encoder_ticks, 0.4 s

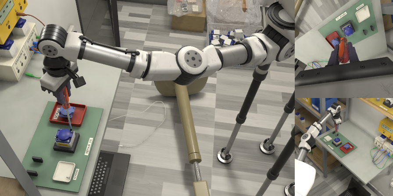R joints -16 97 66 36 -75 -106 24, 938 -16 257, 6 -2 -100, 68 73 3, 22. Torso joints 679. Base. Camera 883 662 1066, -18 -59 -79, -96 29 0
1865,3153,2805,2459,1198,845,2326,22,679,0,0,2048

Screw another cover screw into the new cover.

1863,3156,2846,2455,1160,861,2924,0,679,0,0,2048
